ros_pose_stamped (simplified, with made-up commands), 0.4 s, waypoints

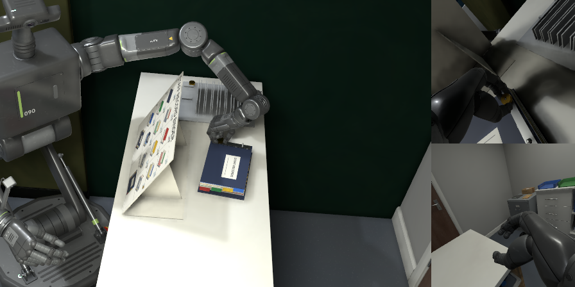R 589 -207 201, 46 71 -53, 89 -35 29, 35, tips 15 22 124, 24 72 125, 7 72 125, -10 40 66, -21 39 60. L 391 499 56, 0 0 -100, 84 54 0, 15, tips 18 -32 124, 24 -63 125, 5 -59 125, -10 -43 56, -22 -42 51. Base. Camera 1427 -524 1383, -53 51 -68, 63 77 9
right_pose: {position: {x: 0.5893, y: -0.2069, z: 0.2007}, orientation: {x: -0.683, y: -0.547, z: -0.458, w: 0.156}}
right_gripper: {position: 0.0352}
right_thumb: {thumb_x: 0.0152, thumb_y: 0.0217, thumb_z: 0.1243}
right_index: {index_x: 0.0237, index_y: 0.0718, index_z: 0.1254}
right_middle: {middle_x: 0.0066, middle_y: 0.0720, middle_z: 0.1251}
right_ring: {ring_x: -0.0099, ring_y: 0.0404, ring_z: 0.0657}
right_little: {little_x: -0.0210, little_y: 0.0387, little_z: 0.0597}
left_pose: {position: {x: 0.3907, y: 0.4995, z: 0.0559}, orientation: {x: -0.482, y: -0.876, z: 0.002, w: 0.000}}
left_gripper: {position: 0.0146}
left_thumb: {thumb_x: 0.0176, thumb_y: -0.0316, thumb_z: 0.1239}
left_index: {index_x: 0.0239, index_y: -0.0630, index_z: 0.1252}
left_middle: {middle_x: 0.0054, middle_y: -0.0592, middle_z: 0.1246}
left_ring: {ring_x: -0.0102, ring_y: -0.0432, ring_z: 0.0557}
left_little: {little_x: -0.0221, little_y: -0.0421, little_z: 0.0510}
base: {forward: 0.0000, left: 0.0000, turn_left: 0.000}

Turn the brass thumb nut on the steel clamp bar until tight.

right_pose: {position: {x: 0.5895, y: -0.2071, z: 0.2005}, orientation: {x: -0.683, y: -0.547, z: -0.459, w: 0.156}}
right_gripper: {position: 0.0350}
right_thumb: {thumb_x: 0.0153, thumb_y: 0.0218, thumb_z: 0.1243}
right_index: {index_x: 0.0235, index_y: 0.0721, index_z: 0.1254}
right_middle: {middle_x: 0.0066, middle_y: 0.0724, middle_z: 0.1251}
right_ring: {ring_x: -0.0099, ring_y: 0.0409, ring_z: 0.0648}
right_little: {little_x: -0.0207, little_y: 0.0386, little_z: 0.0598}
left_pose: {position: {x: 0.3904, y: 0.4997, z: 0.0558}, orientation: {x: -0.484, y: -0.875, z: 0.002, w: 0.000}}
left_gripper: {position: 0.0208}
left_thumb: {thumb_x: 0.0180, thumb_y: -0.0282, thumb_z: 0.1242}
left_index: {index_x: 0.0251, index_y: -0.0665, index_z: 0.1255}
left_middle: {middle_x: 0.0051, middle_y: -0.0629, middle_z: 0.1248}
left_ring: {ring_x: -0.0103, ring_y: -0.0435, ring_z: 0.0554}
left_little: {little_x: -0.0217, little_y: -0.0421, little_z: 0.0511}
base: {forward: 0.0001, left: 0.0000, turn_left: 0.000}
